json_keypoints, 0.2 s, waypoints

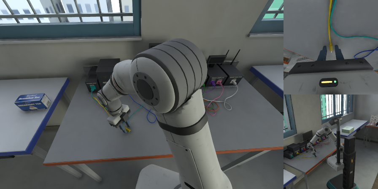R 281 347 20, -9 -33 -94, 97 -25 0, 27. Base. Head 17 46. Camera 1 174 603, 66 21 -72, 30 -95 0
{"arm": {"points": [292.0, 386.5, 133.0, 258.6, 352.5, 20.4, 304.0, 340.8, 20.2]}, "base": [0.0, 0.0, 0.000], "head": [0.304, 0.800]}

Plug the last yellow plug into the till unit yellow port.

{"arm": {"points": [292.2, 386.8, 126.3, 258.8, 352.9, 13.7, 304.3, 341.3, 13.5]}, "base": [0.1, 0.0, 0.000]}
